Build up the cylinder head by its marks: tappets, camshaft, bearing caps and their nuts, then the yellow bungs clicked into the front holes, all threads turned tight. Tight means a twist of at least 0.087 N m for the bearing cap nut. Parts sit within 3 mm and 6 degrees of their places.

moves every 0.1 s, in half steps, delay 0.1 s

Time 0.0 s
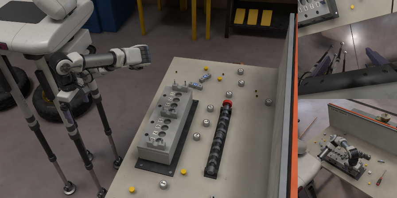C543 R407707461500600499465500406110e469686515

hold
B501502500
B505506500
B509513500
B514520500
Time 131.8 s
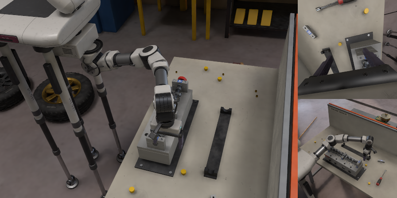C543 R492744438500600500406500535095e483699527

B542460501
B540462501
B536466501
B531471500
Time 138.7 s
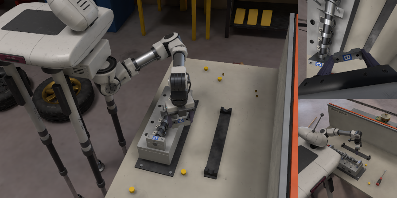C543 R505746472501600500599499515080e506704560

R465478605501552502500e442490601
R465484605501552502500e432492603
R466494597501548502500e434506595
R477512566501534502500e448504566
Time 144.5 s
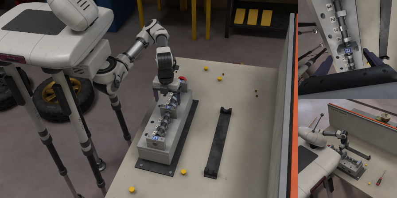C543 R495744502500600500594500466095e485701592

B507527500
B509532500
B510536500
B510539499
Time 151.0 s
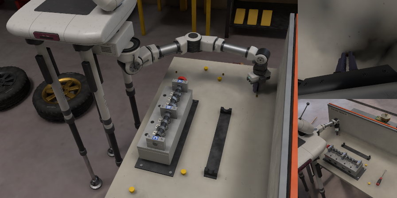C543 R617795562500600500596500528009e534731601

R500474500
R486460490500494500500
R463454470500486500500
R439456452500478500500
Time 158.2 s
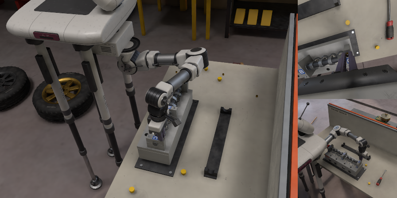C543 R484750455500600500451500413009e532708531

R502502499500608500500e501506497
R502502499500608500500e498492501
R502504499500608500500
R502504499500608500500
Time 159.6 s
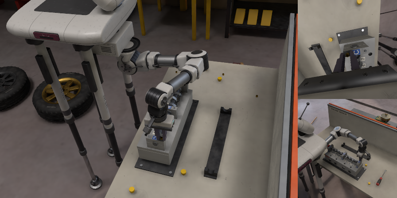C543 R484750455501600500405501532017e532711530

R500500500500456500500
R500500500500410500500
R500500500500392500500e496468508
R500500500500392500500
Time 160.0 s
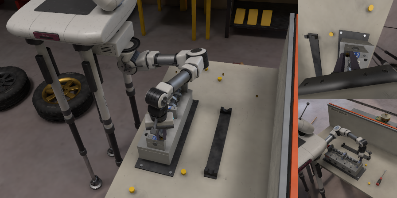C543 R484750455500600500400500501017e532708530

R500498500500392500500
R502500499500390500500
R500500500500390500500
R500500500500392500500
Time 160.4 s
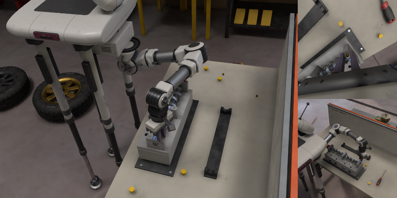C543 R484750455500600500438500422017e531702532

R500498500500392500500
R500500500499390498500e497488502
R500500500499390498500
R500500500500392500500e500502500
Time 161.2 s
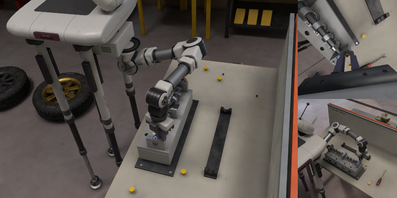C543 R484750455500600500580500441017e530696534

R500500500500390500500e501506497
R500500500502392499500e501504497
R500500500500392500500e497496499
R500500500499390498500e500500500
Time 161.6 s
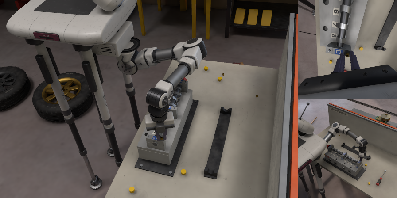C543 R484750455500600500599500517017e530697533

R498500501499390498500
R500500500500392500500e501504497
R500500500500392500500e502504499
R500500500500390500500e502510496
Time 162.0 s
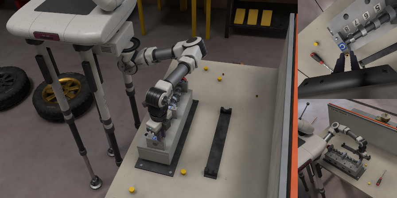C543 R484750455500600500556500583017e530696534

R500498500502390499500e501504497
R500500500500398500483
R500500500500436500500
R500500500500484500500
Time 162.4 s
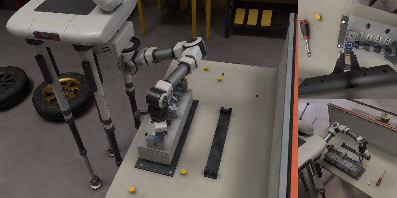C543 R484750455500600500484500599017e530696534

R500500500500542500500
R500502500500586500500
R500502500500606500500
R500502500500610500500e508540487
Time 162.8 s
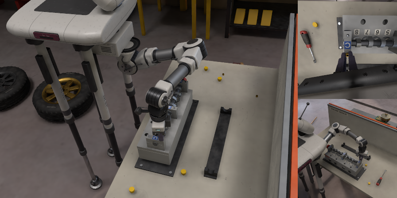C543 R484750455500600500512500599009e530698533

R500502500500610500500
R500502500501610502500
R500502500501610502500
R500502500500610500500e502510499
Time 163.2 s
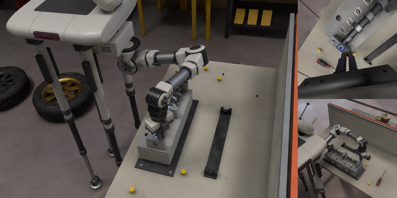C543 R484750455500600500586500551009e532705531

R500502500499610503500e499496503
R500502500501610502500
R500502500500610500500
R500502500500610500500e501500502
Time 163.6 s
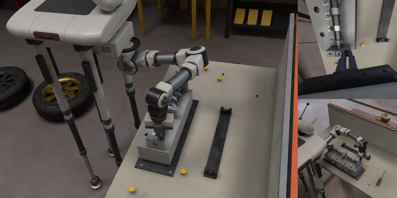C543 R484750455500600500596500472009e532706531

R500502500501610502500
R500502500501610502500e501506497
R500502500501612502500e499492503
R500502500501612502500
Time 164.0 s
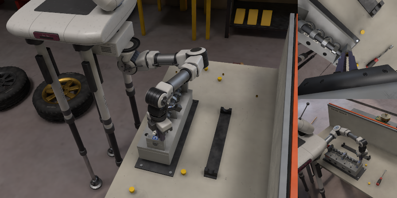C543 R484750455500600500546500411009e532708530

R500502500501610502500e502508499
R500502500501610502500e499494503
R500502500500610500500
R500502500500610500500e502508499
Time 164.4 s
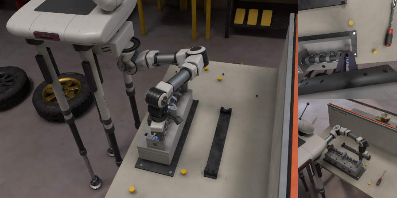C543 R484750455500600500467500406009e532707531

R500502500501610502500e499492503
R500502500501610502500
R500502500500610500500
R500502500500610500500
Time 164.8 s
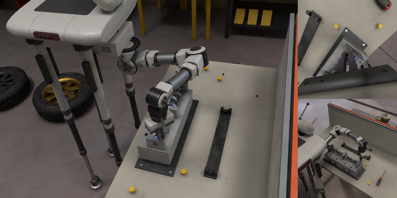C543 R484750455500600500409500459009e532707531

R500502500501610502500
R500502500501602502510
R500502500500566500508
hold
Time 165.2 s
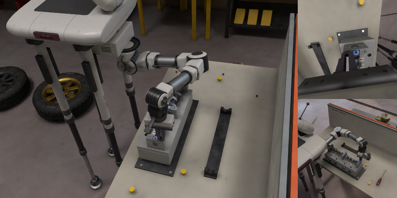C543 R484750455500600500404500527009e533712529

R500502500500504500500
hold
hold
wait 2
R500500500500454500500
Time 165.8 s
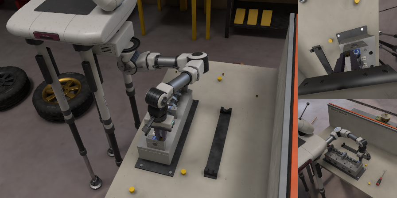C543 R484750455500600500407500537017e533713529

R500500500500410500500e496450515
R500500500500392500500e493436519
R500498500500392500500
R500500500500392500500
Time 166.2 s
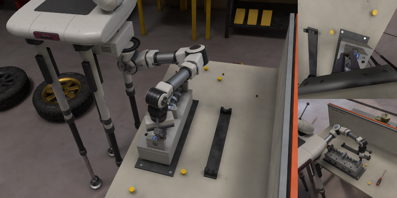C543 R484750455500600500403500476017e532705531

R502500499500392500500e497484507
R500500500500390500500
R500500500500390500500
R500500500500392500500
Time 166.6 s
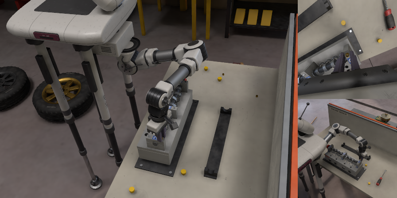C543 R484751455500600500441500419017e531700533

R500500500500392500500e495484503
R500500500502392499500e501504497
R500500500502390499500e502508496
R500500500499390498500e500500500
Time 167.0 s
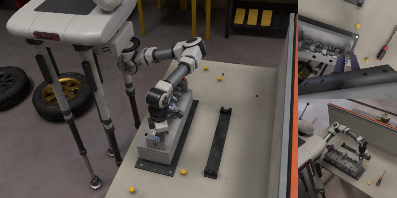C543 R484751455500600501527501404017e530696533

R500500500499392498500e502506499
R500500500500392500500
R500500500500390500500e502506499
R500498500499390498500
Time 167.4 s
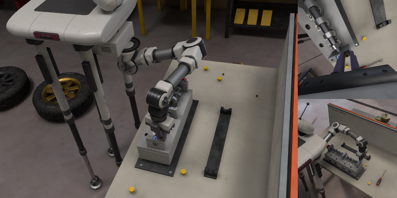C543 R484751455500600500583500444017e530696534

R498500501500392500500e498494501
R500500500500392500500e502504499
R500502500500390500500
R500500500502390499500e501506497
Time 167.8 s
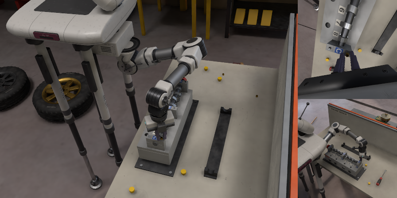C543 R484751455500600500595500531017e530697534

R500498500502392499500e501504497
R499500498499392498500e502506499
R500500500499390498500e500502500
R500500500500390500500
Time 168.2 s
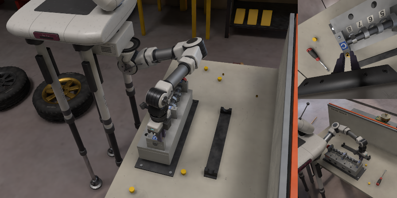C543 R484750455500600500543500590017e530697533

R500500500500398500483e501504497
R500500500500436500500
R500502500500484500500
R500500500500542500500e504518495
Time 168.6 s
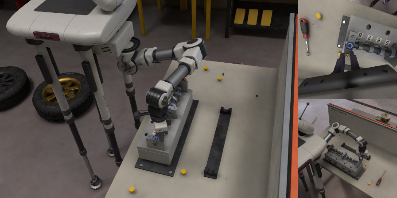C543 R484750455500600500487500599017e530698533

R500500500500586500500
R500500500500606500500
R500500500500610500500
R500500500501608502500
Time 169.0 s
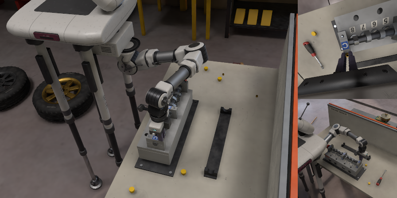C543 R484750455500600500546500589009e531702532

R500500500501608502500e505534489
R500500500500610500500e502514496
R500500500500610500500e501498502
R500500500501608502500
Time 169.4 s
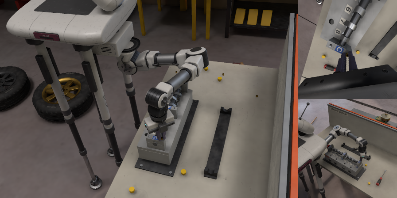C543 R484751455500600500596500528009e532707531

R500500500501608502500e501500502
R500500500501608502500e499494503
R500500500498610501500
R500500500498610501500e502510499
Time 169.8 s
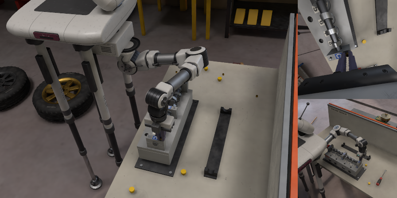C543 R484751455500600500591500460009e532707531

R500500500501608502500e499492503
R500500500501608502500
R500500500500610500500e502508499
R502500499500610500500e499492503
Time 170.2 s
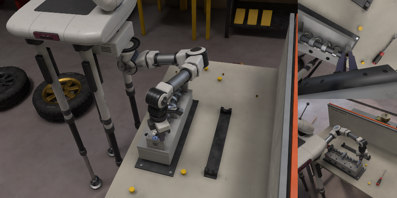C543 R484751455500600500524500403009e532707531

R502500499500608500500
R502500499500608500500
R502500499501610502500e498494501
R502500499501610502500
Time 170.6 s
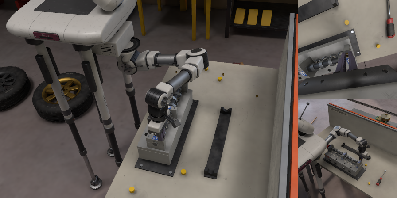C543 R484751455500600500447500415009e532709530

R502500499500608500500e502506499
R502500499498608501500e499492503
R502500499498608501500e498492501
R502500499500610500500
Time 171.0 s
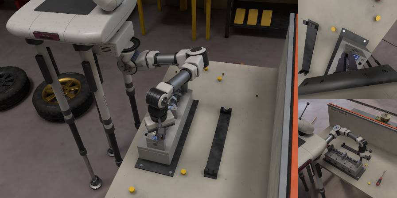C543 R484751455500600500402500480009e532707531

R502500499500602500510
R500500500500564500508
R500500500500524500500
hold
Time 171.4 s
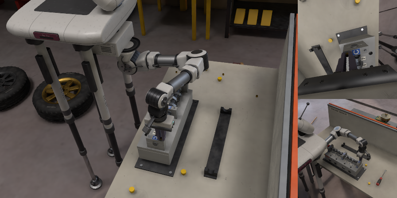C543 R484751455500600500407500537009e533710530

hold
hold
hold
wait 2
R500500500500456500500
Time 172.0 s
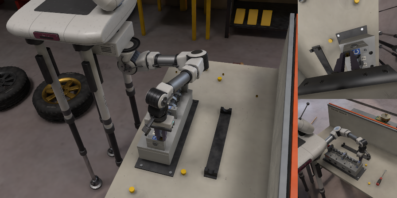C543 R484751455500600500407500538017e533710530

R500500500500410500500
R500500500499392498500
R499500498499392498500
R500500500500392500500
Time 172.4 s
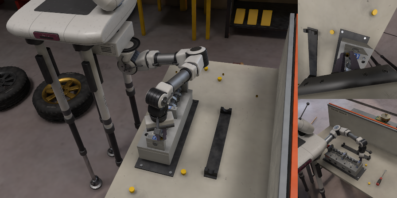C543 R484751455500600500401500487017e532707531

R502500499500390500500
R500500500500390500500e492462510
R500500500500392500500
R500500500500392500500e493474507
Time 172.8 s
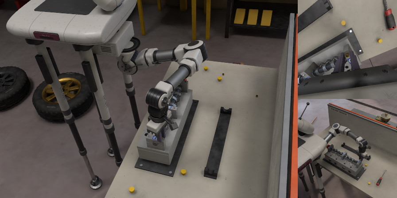C543 R484751455500600500449500414017e531700532

R500500500500390500500e498498501
R500500500500390500500
R500500500500392500500e500500500
R500498500499392498500e502504499
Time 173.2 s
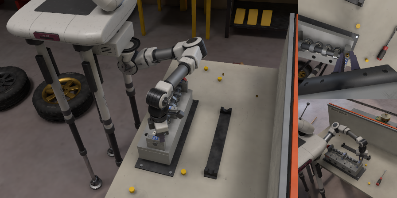C543 R484751455500600500527500404017e530696534

R500500500499392498500e500500500
R500500500500390500500e502504499
R500500500500390500500
R500500500500392500500e501506497
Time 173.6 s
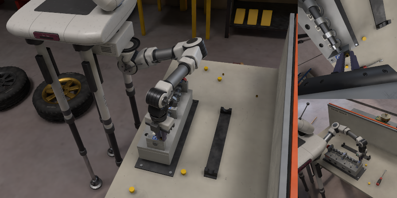C543 R484751455500600500588500453017e530697534

R500500500500392500500e500502500
R500502500500390500500e498496501
R500498500502390499500e501504497
R498500501500392500500
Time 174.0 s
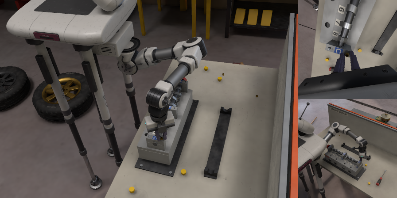C543 R484751455500600500595500531017e530696534

R500500500500392500500e502504499
R500500500501390497500e500500500
R500500500502390499500e497494499
R500500500500392500500e500500500
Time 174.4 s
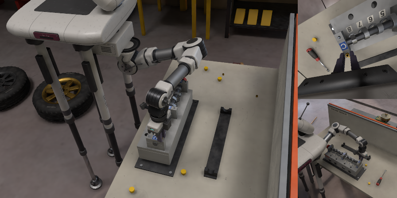C543 R484751455500600500543500590017e530697533

R500500500499398498483
R500502500500436500500e498494501
R500500500500484500500
R502500499500542500500
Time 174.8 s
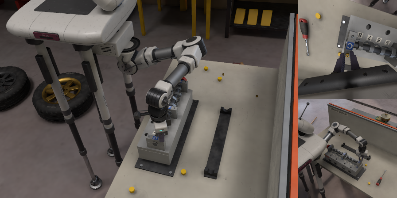C543 R484751455500600500487500599017e530695534

R500500500500586500500
R500500500500604500500
R500500500500608500500
R500500500501610502500e508538490
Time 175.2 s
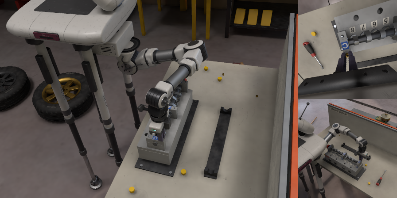C543 R484751455500600500537500593009e531700533

R500500500501610502500
R500500500499608503500
R500500500498608501500
R500500500498608501500e500500500
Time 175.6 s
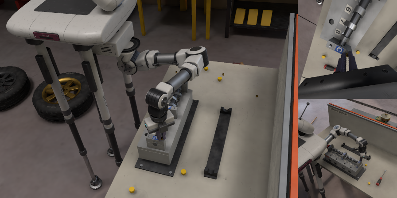C543 R484751455500600500596500528009e532707531

R500500500501608502500
R500500500501608502500
R500500500500610500500e499494503
R500500500500610500500
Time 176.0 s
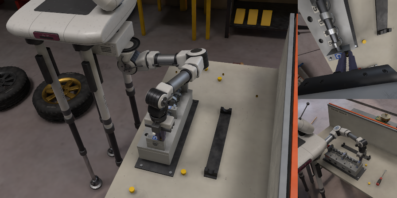C543 R484751455500600500587500451009e532709530

R500500500501608502500e501508497
R500500500501608502500e499492503
R500500500501608502500
R502500499500610500500e502508499
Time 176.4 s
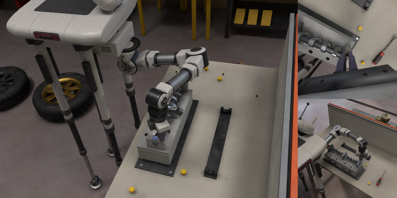C543 R484751455500600500525500403009e532707531

R502500499501610502500e501500502
R502500499501608502500e498492501
R502500499500608500500
R502500499500608500500e502508499
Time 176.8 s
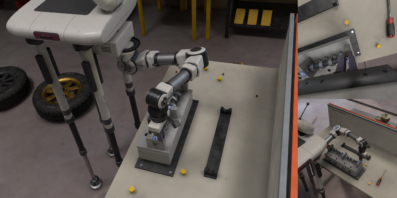C543 R484751455500600500456500410009e532707531

R502500499500608500500e499492503
R502500499500608500500
R502502499501610502500
R502502499501610502500
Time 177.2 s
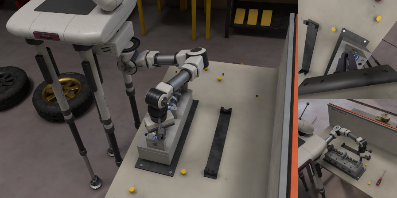C543 R484751455501600500402501479009e532708530

R500502500498602501510
R500502500498564501508
R500502500500524500500
hold
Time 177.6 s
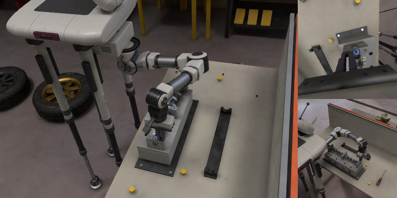C543 R484751455500600500407500536009e533713529

hold
hold
hold
hold
